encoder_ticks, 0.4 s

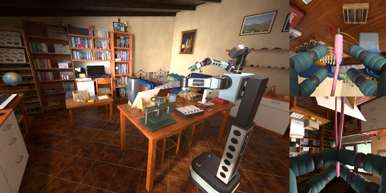R joints 116 40 -92 107 84 -44 -56, 550 13 1304, 61 61 -50, -71 71 0, 0, tips 19 -4 110, 19 6 109, -19 7 129, -19 -7 129. L joints 85 38 -96 99 -104 39 114, 560 11 1023, 40 -55 -73, 70 70 -15, 27, tips 19 22 131, 19 -21 131, -19 -22 131, -19 22 131. Torso joints 772. Base. Camera -393 1306 1457, 78 -54 -33, -55 -83 4
3368,2502,1004,3261,3006,1545,1407,0,19,-4,110,19,6,109,-19,7,129,-19,-7,129,3010,2480,954,3173,866,2492,3346,27,19,22,131,19,-21,131,-19,-22,131,-19,22,131,772,0,0,2048

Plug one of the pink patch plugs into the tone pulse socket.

3368,2502,1004,3261,3006,1545,1407,0,19,10,97,19,-15,88,-19,3,128,-19,-3,128,3010,2489,955,3181,866,2492,3345,28,19,22,131,19,-22,131,-19,-22,131,-19,22,131,772,0,0,2048
